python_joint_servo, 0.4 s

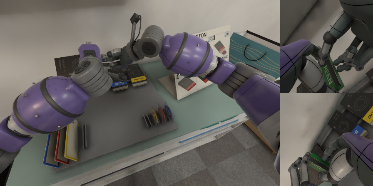R joints 88 42 -57 108 64 -53 139, 585 -6 233, 22 96 -15, 58 -26 -78, 27, tips 15 27 125, 24 68 125, 6 70 125, -10 40 66. L joints 84 21 -66 115 -12 -92 57, 596 25 221, 63 18 -76, -78 9 -62, 80, tips 17 0 124, 24 -95 126, 6 -95 125, -10 -44 56. Torso joints 410. Base. Head -19 49. Camera 167 -25 487, 62 -21 -76, -32 -95 0
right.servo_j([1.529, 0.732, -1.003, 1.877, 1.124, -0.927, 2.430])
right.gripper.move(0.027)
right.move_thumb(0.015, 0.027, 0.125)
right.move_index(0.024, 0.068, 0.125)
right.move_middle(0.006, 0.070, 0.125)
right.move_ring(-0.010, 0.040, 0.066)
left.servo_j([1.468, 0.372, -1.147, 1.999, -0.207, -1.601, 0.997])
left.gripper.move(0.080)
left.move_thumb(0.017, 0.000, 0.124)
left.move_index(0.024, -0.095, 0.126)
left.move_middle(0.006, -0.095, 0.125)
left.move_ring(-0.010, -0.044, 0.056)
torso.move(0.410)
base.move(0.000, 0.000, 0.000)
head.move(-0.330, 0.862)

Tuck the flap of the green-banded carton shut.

right.servo_j([1.462, 0.750, -0.971, 1.774, 1.339, -0.789, 2.172])
right.move_thumb(0.015, 0.026, 0.124)
right.move_index(0.024, 0.068, 0.126)
right.move_middle(0.006, 0.068, 0.125)
right.move_ring(-0.010, 0.040, 0.065)
left.servo_j([1.469, 0.372, -1.147, 2.000, -0.208, -1.602, 0.996])
left.gripper.move(0.065)
left.move_thumb(0.017, -0.031, 0.123)
left.move_index(0.023, -0.077, 0.127)
left.move_middle(0.006, -0.082, 0.124)
left.move_ring(-0.010, -0.044, 0.055)
